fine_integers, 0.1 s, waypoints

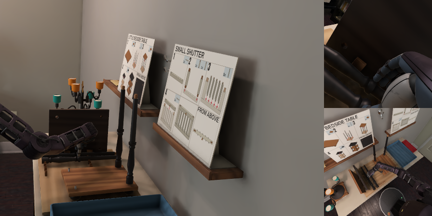R 532 21 79, -2 27 -96, 14 96 26, 40, tips 13 13 104, 17 66 105, 3 66 105, -11 66 102, -23 68 92. Base. Camera 66 -1574 707, 48 85 -23, 88 -47 9
53181,2145,7912,-2086,-30671,-4156,3997,1259,1309,10421,1738,6553,10520,331,6580,10507,-1052,6641,10234,-2305,6803,9192,0,0,0

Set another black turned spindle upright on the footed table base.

53172,2104,4664,-2098,-30761,-4143,3989,1266,1331,10421,1732,6518,10518,328,6626,10507,-1057,6696,10229,-2303,6790,9194,2,31,3
